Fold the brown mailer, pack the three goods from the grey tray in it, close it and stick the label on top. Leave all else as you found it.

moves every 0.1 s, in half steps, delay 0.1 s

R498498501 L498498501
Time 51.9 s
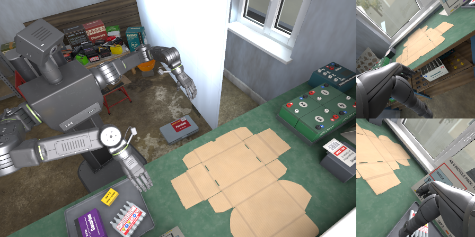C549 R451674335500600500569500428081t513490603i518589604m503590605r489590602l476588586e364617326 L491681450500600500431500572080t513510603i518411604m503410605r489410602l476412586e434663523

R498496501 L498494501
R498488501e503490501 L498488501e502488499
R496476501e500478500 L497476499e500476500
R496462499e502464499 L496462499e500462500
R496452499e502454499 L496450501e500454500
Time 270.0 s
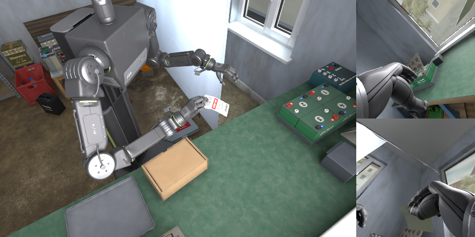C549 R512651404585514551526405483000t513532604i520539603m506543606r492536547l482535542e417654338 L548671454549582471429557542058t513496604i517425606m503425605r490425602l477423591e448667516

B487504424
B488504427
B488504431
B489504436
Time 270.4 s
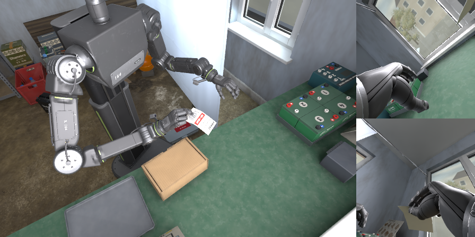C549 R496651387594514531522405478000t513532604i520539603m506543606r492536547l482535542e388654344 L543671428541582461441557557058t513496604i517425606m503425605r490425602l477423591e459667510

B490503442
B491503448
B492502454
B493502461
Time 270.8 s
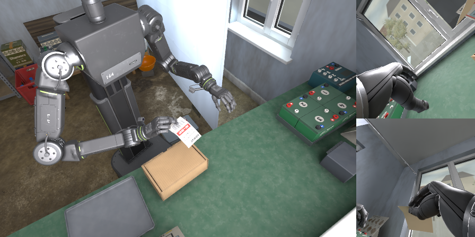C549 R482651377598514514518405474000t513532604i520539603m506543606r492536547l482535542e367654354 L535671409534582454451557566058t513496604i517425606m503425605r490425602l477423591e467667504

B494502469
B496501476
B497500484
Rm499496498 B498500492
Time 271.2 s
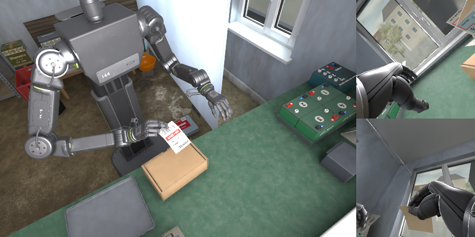C549 R473651373599514505515405473000t513532604i520539603m506543606r492536547l482535542e356654361 L530671400530582451457557570058t513496604i517425606m503425605r490425602l477423591e470667500

hold
hold
L497498499502502499500
L488496487511512501500
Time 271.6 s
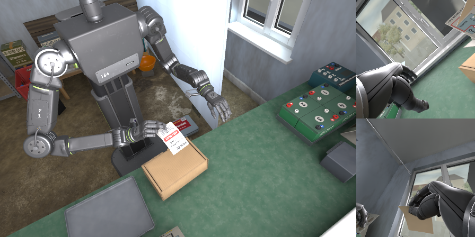C549 R473651373599514505515405473000t513532604i520539603m505543606r492536547l482535542e355654362 L529671399529582451458557570058t513496604i517425606m503425605r490425602l477423591e471667500

L477492474520522502500
L470490465528530502500
R499504498 L470490463530532503500
R502532487503502503500 L470490463530534503500
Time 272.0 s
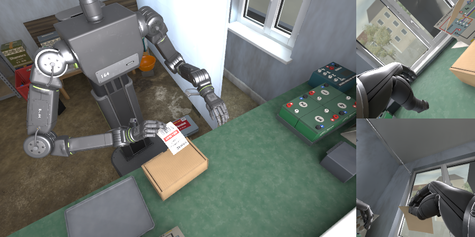C549 R473651373599514505515405473000t513532604i520539603m505543606r492536547l482535542e355654362 L525671395523588458468547582058t513496604i517425606m503425605r490425602l477423591e479666498

R507564475506506506500 L468490464530534503500
R508586466507508510500 L467490462532534503500
R508590464507508510500t503512496i497492496m500495497 L467490462532534503500
R507586469507508510500t503514495i497491495 L467490460530534503500
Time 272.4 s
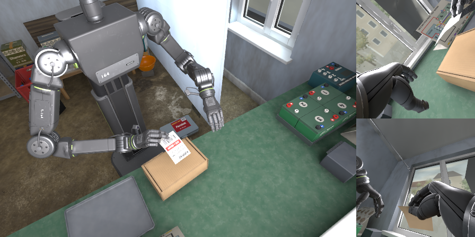C549 R474662368598518502518407469000t513532604i520539603m505543606r492536547l482535542e357655362 L519670388514595473485529594058t513496604i517425606m503425605r490425602l477423591e494662491

R505576475505506509500t503516494i496490494m500494497 L467490460530534503500e572460434
R501560489i497489494e522502495 L467490460530534503500e578448434
R497546499501502504500t504517493e523496487 L467492462530532503500e578438434
R497536503t504514495i498490495m499496498e524492482 L467492462530532503500e568436429
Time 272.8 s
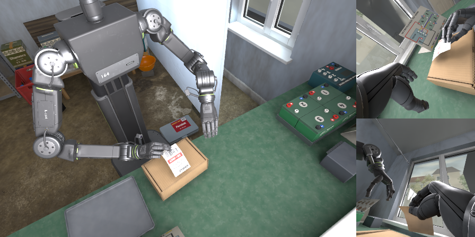C549 R475676364597522500521408466000t513532604i518539603m506542605r492536547l482535542e361656363 L513668381509599489506510599058t513496604i517425606m503425605r490425602l477423591e507655479

R497530503t503511496i499493497m499497499e522492483 L465494461530534503500e556436424
R496518501e517494488 L462496459528536504500e544438419
R496508501i498492496e508498493 L460500458526536502500e533442417
L457504457524538503500e525444417
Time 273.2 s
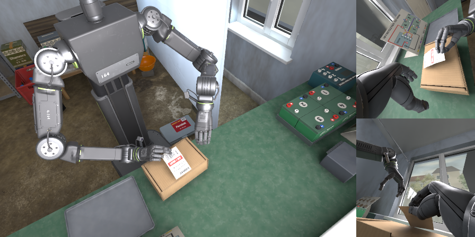C549 R475681364597523499521409465000t513532604i519539604m506542606r492536547l482535542e365655360 L507668374507600507527492596058t513496604i517425606m503425605r490425602l477423591e517644466

L455510455521538502500e514446416
Rt504512496i502493497 L452518454515540502500e504452419
L448528453511542501500e495460424
L443538453504544501500e488466426
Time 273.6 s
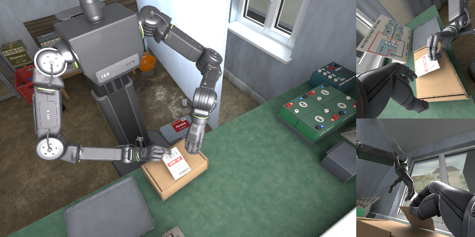C549 R475681364597523499522409465000t513531604i518539604m505542606r492536547l482535542e365655360 L499671366509598518549480585058t513496604i517425606m503425605r490425602l477423591e521634451

Ri497492496 L445544456502542499500e481474433
L455550470498528501500e480492454
L471554486498514501500
Ri501493496 L485548498
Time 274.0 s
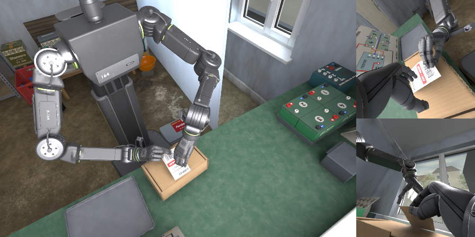C549 R474681364597523499522409465000t512531604i515539604m505542606r492536547l482535542e365655360 L490679359513598517567479571058t513496604i517425606m503425605r490425602l477423591e518630439

Rt504511496i502494497m499494496 L492540502
L497532503
Ri500492496 L497526503
L499516503
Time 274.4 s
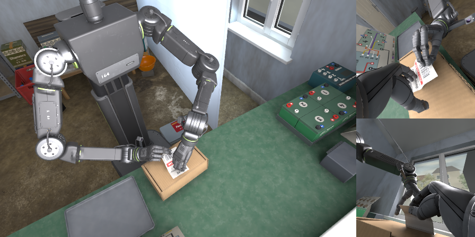C549 R474681364597523499522409465000t513531604i517540604m505541605r492536547l482535542e365655360 L489687358513598516568479571058t513496604i517425606m503425605r490425602l477423591e515633438

hold
Rt502511496m500496498 Li502500500
L499506504
hold
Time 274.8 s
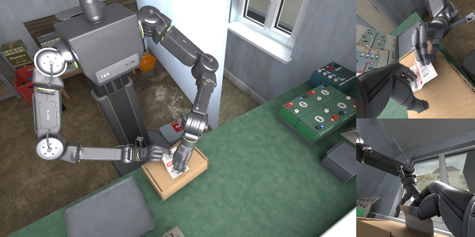C549 R474681364597523499522409465000t512531604i515539603m505540604r492536547l482535542e365655360 L489688358512598515568480571057t513496604i516425605m504426605r490425602l477423591e515633439

Li503500500
Lm500499501
Rt501509498m500497499
Rt500503499i501498499m500499499 Li504500500m499498501
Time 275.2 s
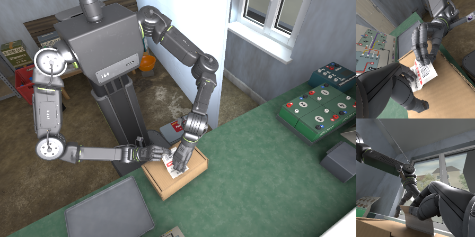C549 R474681364597523499522409465000t512531604i515539603m505540605r492536547l482535542e365655360 L489688358512598515568480571057t513496604i516426605m504426605r490425602l477423591e515633439

Rt500499500i500501500m500501500 L499504504
Ri499502500m500501500
Rt500498500i499502500m500502500 Li504500500m499497501
Rt500498500i499503501m500503500 L498504507
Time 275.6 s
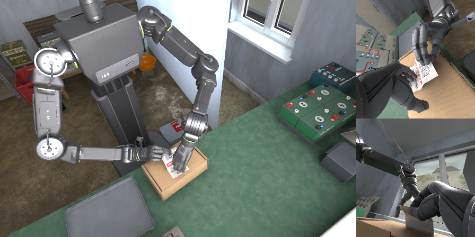C549 R474681364597523499522409465000t512529604i515540603m505542605r492536547l482535542e365655360 L489688358512598515567480571057t513496604i517425605m504426605r490425602l477423591e515633439

Rt501494500i500509501m500510500r500500501l500499502
Rt501493500i501510502m500511501r500499503l500499503
Rt501493500i502509502r500497504l500498505 Lm499497501
Rt500495500i503506501r500499505l500499503
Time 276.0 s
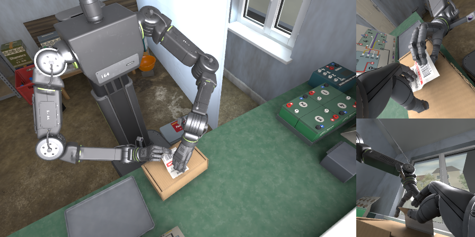C549 R474681364597523499522409465014t513524604i515549605m505552605r492535549l482534545e365655360 L489687358512598515567480571058t513496604i518425605m504426605r490425602l477423591e515633439

Rt500497500l500500503 Lm499496501
Ri502502500r500500503
Ri502501500 Li502501501
Rt499500500r500500502l501499502
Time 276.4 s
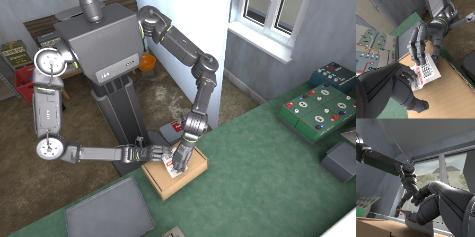C549 R474681364597523499522409465021t513520604i518553605m505553606r492534554l481534548e365655360 L488687358512598515568480571058t513496604i518425605m503426605r490425602l477423591e515633439

R497500503t499501500
R478498515t499502500i501500500
R454496529
R433492533t499502500 Li501502500
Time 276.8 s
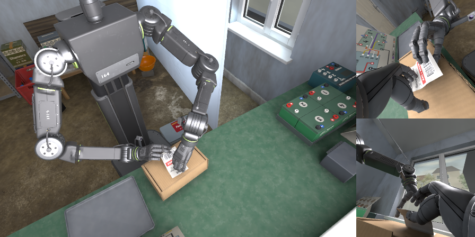C549 R472681366597523499522409465021t512520604i520553605m505553606r492534555l482533550e364655360 L488687358512598515568481571058t513496604i519425606m503425605r490425602l477423591e515633439

R422488532t500503500
R411480517t500504500 Li498500500
R401470499 L505504503
R393464485 L520504504501504497500
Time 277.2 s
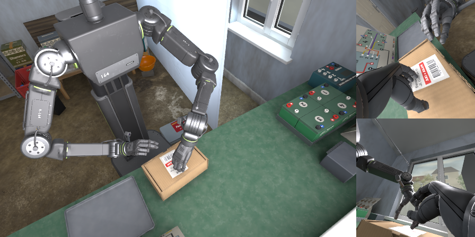C549 R458678370597524499522409465017t512524604i520553605m505553606r492534555l482533550e352651360 L488687358512598515568480571057t513496604i519426606m502426605r490425602l477423591e515633439

R391458479 L533504505501508497500m500496501
R390458477e426416479 L514504491
R399460477e448410468 L483506480m499500501
R430472484e475434472 L457506482502494499500m498502501
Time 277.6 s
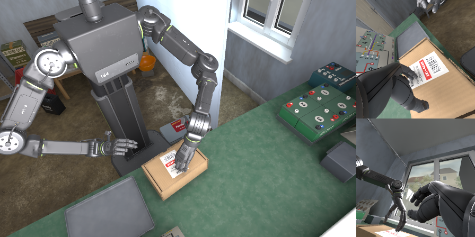C549 R437671367597524499522409465016t512525604i520553605m505554606r492534555l482533550e337638357 L491687358513598515571480568059t513496604i518426606m504423605r490425602l477423591e515633438

R465486490 L446506494502488499500
L450506522502480499500m500495501
L462504545502476499500i500498499
L494504556502480499500m501494500
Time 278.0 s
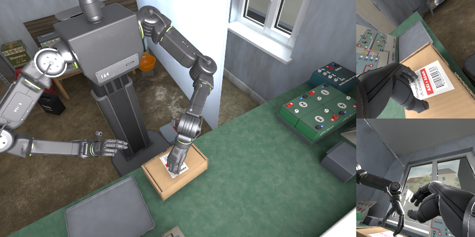C549 R431668364597523499522409465016t512525604i520553605m505554606r492534555l482533550e334629354 L482688357512598516564480574056t513496604i518427606m502427605r490425602l477423591e513634436

L523506556502488499500
L534506556502490499500
L527506559502486499500m501501501
L499506559503480501500m501503501
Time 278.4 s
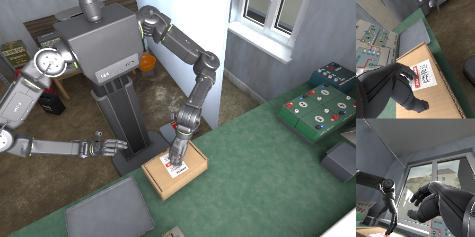C549 R431668365597523499521409465016t512525604i520553605m505554606r492534555l482533550e334630354 L485688367511598516558480579061t513496604i518425605m503420605r490425602l477423591e518635446

L473506554504474501500m501504501
L453506531504478501500m501504501e497510511
L441504506504484499500m501503501
L441498485502490499500m501501501
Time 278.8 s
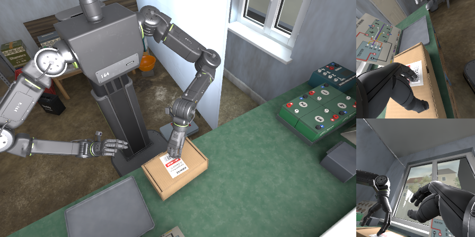C549 R431668365597523500522409465016t512525604i520553605m505554606r492534555l482533550e334630354 L480688374508598518546480586057t513496604i518425605m503426605r490425602l477423591e520637453

L445490477
L467464487500494500500e496490472
L494440508498492501500m500499500e523462493
L536434535491490505500m499499499e547454542
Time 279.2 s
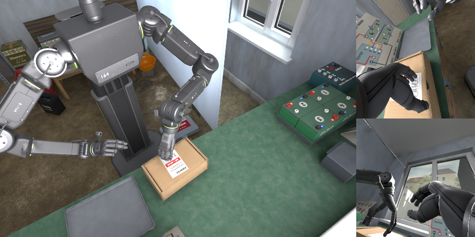C549 R431668364597523500521409465016t512525604i520553605m505554606r492534555l482533550e334630354 L472684371508598519542479588058t513496604i518425605m504426606r490425602l477423591e517638447

L569444554483490507500
L594458567476490510500
L604468573472492511500e537474648
L611474575471494509500
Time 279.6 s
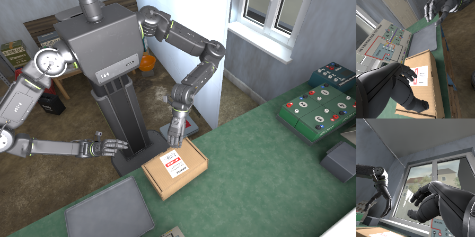C549 R431668365597523500522409465016t512525604i520553605m505554606r492534555l482533550e334630354 L484675379503600508537491592058t513496604i518425605m503425605r490425602l477423591e525631460

L611476575471494509500
L611476575471492509500
L605478570472492511500
L574484550479494506500
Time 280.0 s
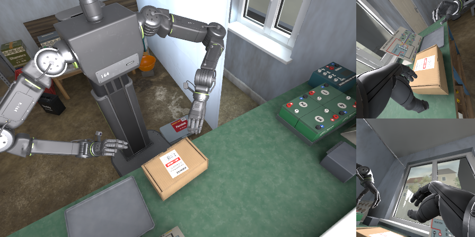C549 R431668365597523500522409465016t512525604i520553605m505554606r492534555l482533550e334630354 L503671392496599490533511594058t513496604i518425605m503425605r490425602l477423591e529623487

L539492526
hold
hold
hold
